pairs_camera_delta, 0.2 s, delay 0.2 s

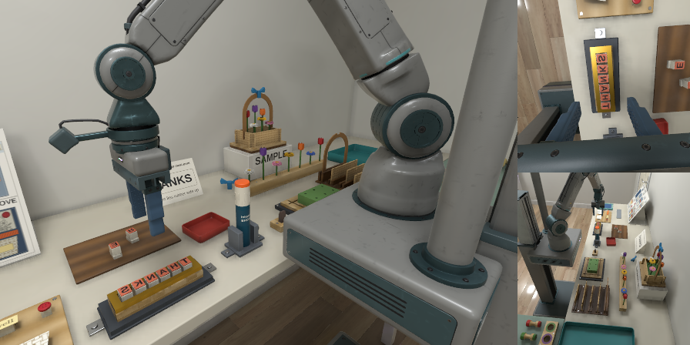R -183 75 451, 0 94 35, -68 -25 69, 62. Base. Camera 385, 0 -94 -34

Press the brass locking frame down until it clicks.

done
